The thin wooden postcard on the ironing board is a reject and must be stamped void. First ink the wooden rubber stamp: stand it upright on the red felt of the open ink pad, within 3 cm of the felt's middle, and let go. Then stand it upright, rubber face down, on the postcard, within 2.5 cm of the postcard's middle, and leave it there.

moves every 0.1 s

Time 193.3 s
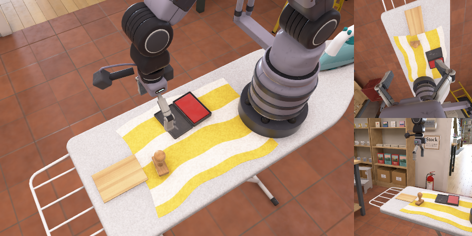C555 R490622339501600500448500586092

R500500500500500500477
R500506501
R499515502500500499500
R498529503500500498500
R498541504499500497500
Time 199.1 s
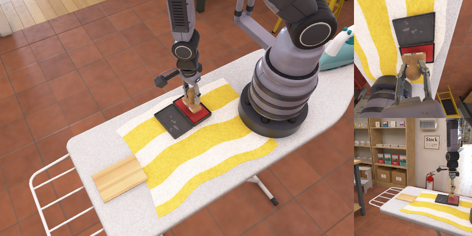C555 R512671388512599501431507572029

R506512510500497500500
R505511507499497500500
R502507502
hold
R500501500
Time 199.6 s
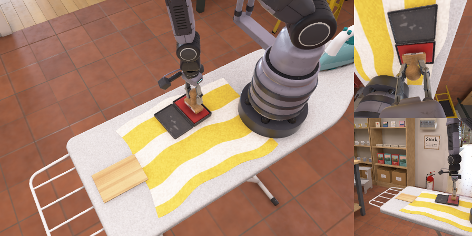C555 R513675391512599500429508570029

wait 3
R499501500
R498503501
R498504501
R498504501
R498503501
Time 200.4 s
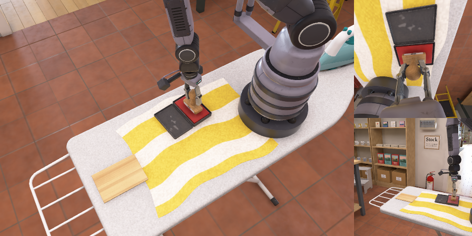C555 R513677391512599500429508570029

R499503501
R500503500
R500500500
hold
hold
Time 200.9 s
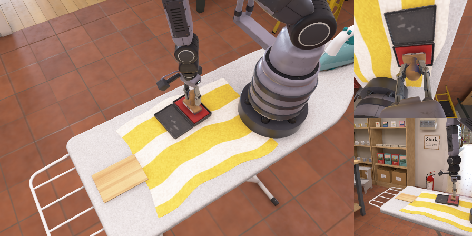C555 R512677391512599501429508570029

hold
hold
hold
R500500500500500500540
R500500500500500500540
R500500500500500500540
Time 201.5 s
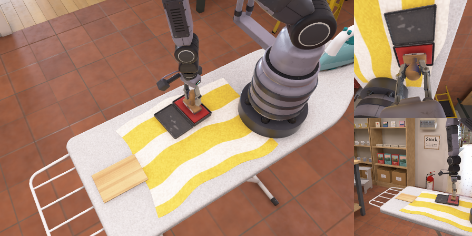C555 R512677391512599501429508570032

R500500500500500500540
R500500500500500500540
R500500500500500500540
R500500500500500500536
hold
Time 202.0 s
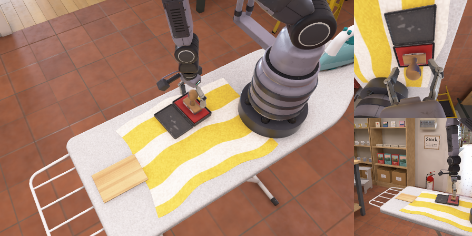C555 R512677391512599501429508570073

hold
hold
hold
hold
R500500501500500500460
